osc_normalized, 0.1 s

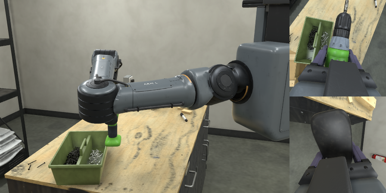R 689 -537 263, 57 -2 -82, 75 -39 53, 77. L 485 412 321, 56 -25 -79, -41 -91 0, 65. Base. Camera -621 766 712, 87 -39 -29, -42 -91 -1

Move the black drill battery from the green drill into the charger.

[0.000, 0.000, 0.000, 0.000, 0.000, 0.000, -0.43, 0.000, 0.000, 0.000, 0.000, 0.000, 0.000, -0.17, 0.016, -0.031, 0.008]
